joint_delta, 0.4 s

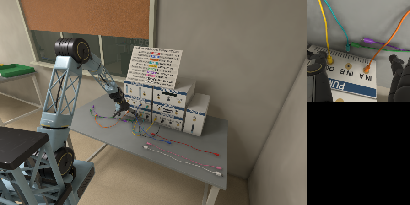R joints 0 28 -7 114 -18 14 -75, 757 -111 68, 40 -17 -90, 11 98 -14, 152, tips 0 -93 176, 30 125 157, 0 91 178, -30 124 157. Torso joints 396. Base. Camera -340 -492 774, 88 13 -45, 16 -99 4

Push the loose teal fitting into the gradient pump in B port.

R498522499482500496505500t500500500i500500500m500501500r500499500 B500500500
